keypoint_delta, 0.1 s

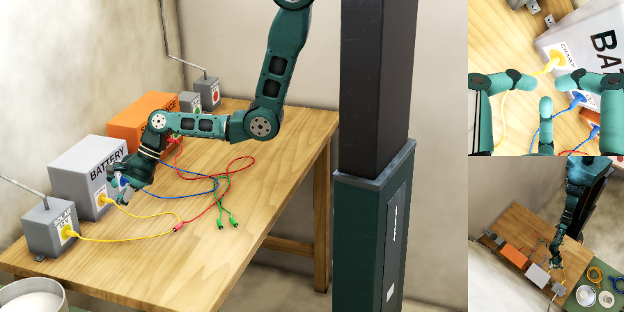R -368 896 1445, -60 75 26, 2 -31 95, 26, tips 0 -21 137, 18 11 136, -18 11 137. Base. Camera 983, -3 49 87, 100 6 0

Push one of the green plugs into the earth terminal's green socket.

R500500500500501496500498504t500500500i501500500m499500500 B499500498
